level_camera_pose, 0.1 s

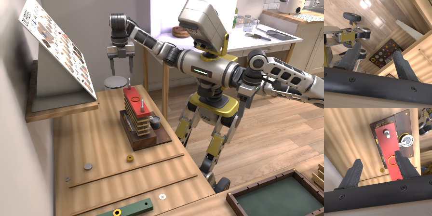R -166 441 937, 0 100 0, 96 0 29, 67. L 335 517 762, 0 100 0, -62 0 -79, 67. Base. Camera 1539, 1 56 83, 100 -2 0
R458610484500600500596500529067 L584629440500600500438500421067 B500500500

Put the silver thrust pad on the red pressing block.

L584629441 B500500451
